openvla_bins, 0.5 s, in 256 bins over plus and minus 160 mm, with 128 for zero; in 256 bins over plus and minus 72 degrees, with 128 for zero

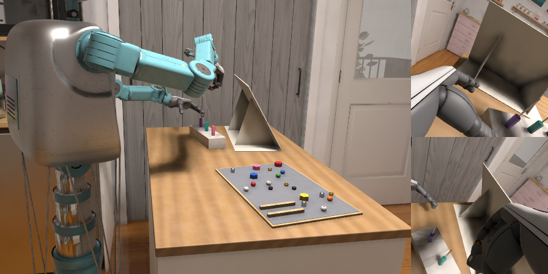R 28 -194 1588, -15 92 37, 67 -18 72, 2, tips 18 34 106, 18 58 108, 6 44 68. L -62 -115 1791, 47 58 -66, -82 2 -57, 96, tips 15 12 123, 21 -106 124, 4 -106 125. Base. Camera 463, 2 -96 -27

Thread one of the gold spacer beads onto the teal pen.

121 176 148 128 124 126 0 128 128 128 128 128 128 128 128 128 128 128 128 128 128 128 255 128 128 128 128 128 128 128 128 128 128 128 128
